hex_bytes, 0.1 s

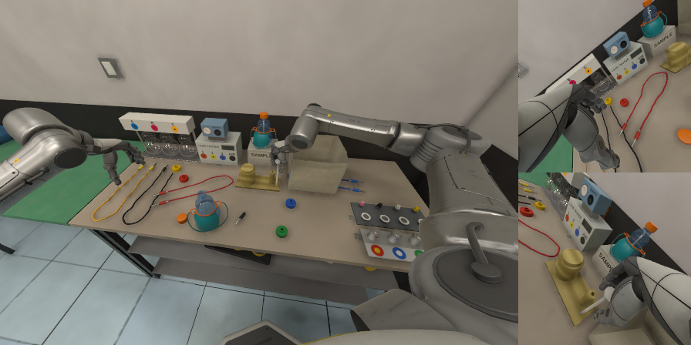R 80 470 560, 0 100 0, -36 0 93, 37, tips 14 24 134, 25 77 135, 6 78 135, -11 78 131. L -433 384 435, 0 100 0, -10 0 -99, 87, tips 10 1 134, 25 -102 136, 7 -103 136, -11 -103 132. Base. Head -18 42. Camera 602, 0 67 74, 100 0 0

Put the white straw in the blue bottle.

800800800800800800B638038158008007E88008007DB8008007E6800800800800800800800277800800800800800800800800800800800800800800800800800
